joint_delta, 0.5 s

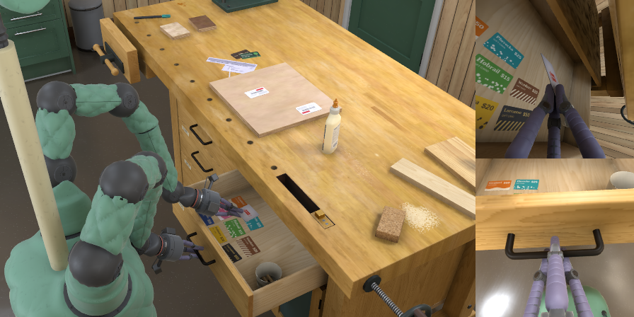R joints -44 49 75 70 -128 65 138, 398 90 656, 81 -1 -59, 29 -87 41, 18. L joints 15 19 75 75 -28 -46 -107, 566 114 738, 82 -32 -48, 45 -18 88, 4. Torso joints 171. Camera -95 -1066 2038, 38 69 -62, 88 -48 1

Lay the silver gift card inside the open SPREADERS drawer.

R492499503503502499507482 L473751346294438689589497
